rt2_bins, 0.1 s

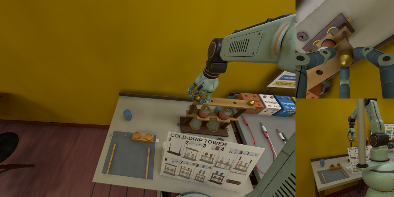R 441 9 1049, 0 0 -100, 93 36 0, 33, tips 0 -25 147, 21 12 147, -21 12 146. Base. Head 6 52. Camera 47 218 1516, 61 6 -79, 10 -99 0

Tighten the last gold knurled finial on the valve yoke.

0 128 128 128 128 128 171 195 128 128 128 128 128 128 128 128 128 128 128 128 128 128
